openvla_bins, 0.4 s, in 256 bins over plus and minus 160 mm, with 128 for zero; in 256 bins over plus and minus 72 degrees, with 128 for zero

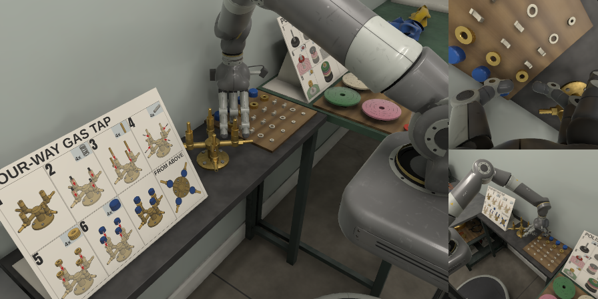R 25 -106 1245, 1 81 59, 4 59 -81, 34, tips 0 -30 158, 30 125 157, 0 27 160, -30 123 158. Base. Camera 727, 0 -79 -61

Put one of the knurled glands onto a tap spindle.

129 138 135 128 128 128 57 128 128 128 128 128 128 128 128 128 128 128 128 128 128 128
